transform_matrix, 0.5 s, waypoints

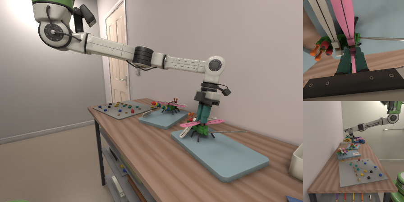R 791 -405 110, -20 4 -98, -20 -98 0, 15. Base. Camera 306 -750 325, 54 81 -23, 83 -55 -1
matrix: 0.959 -0.204 -0.197 0.791 -0.201 -0.979 0.037 -0.405 -0.200 0.004 -0.980 0.110; gripper: 0.015
base: 0.000 0.000 0.000

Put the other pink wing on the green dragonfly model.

matrix: 0.958 -0.199 -0.206 0.791 -0.194 -0.980 0.045 -0.404 -0.211 -0.003 -0.978 0.094; gripper: 0.011
base: 0.000 0.000 0.001
